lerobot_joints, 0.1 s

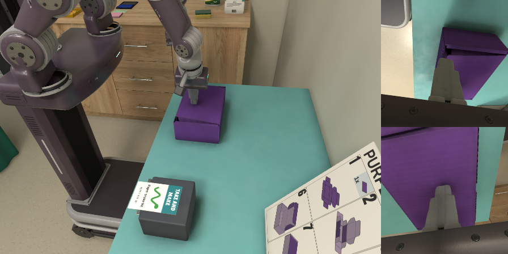R joints -15 42 2 110 34 26 -106, 439 -33 110, 0 25 -97, -100 1 0, 0. L joints -3 12 27 121 52 19 -137, 377 116 152, 13 -27 -95, 99 1 14, 0. Torso joints 675. Base. Camera 572 -717 599, -16 73 -66, 98 18 -4
{"right_j1.pos": -14.7, "right_j2.pos": 42.4, "right_j3.pos": 1.7, "right_j4.pos": 110.4, "right_j5.pos": 34.5, "right_j6.pos": 25.8, "right_j7.pos": -106.1, "right_grip.pos": 0, "left_j1.pos": -2.8, "left_j2.pos": 11.8, "left_j3.pos": 26.5, "left_j4.pos": 120.9, "left_j5.pos": 52.0, "left_j6.pos": 19.2, "left_j7.pos": -137.2, "left_grip.pos": 0, "t1.pos": 675.3, "forward.pos": 0.0, "left.pos": 0.0, "turn_left.pos": 0.0}

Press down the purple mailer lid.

{"right_j1.pos": -14.7, "right_j2.pos": 42.7, "right_j3.pos": 2.0, "right_j4.pos": 110.3, "right_j5.pos": 35.3, "right_j6.pos": 25.3, "right_j7.pos": -106.9, "right_grip.pos": 0, "left_j1.pos": -2.9, "left_j2.pos": 11.9, "left_j3.pos": 26.6, "left_j4.pos": 120.7, "left_j5.pos": 52.1, "left_j6.pos": 19.2, "left_j7.pos": -137.1, "left_grip.pos": 0, "t1.pos": 675.2, "forward.pos": 0.0, "left.pos": 0.0, "turn_left.pos": 0.0}
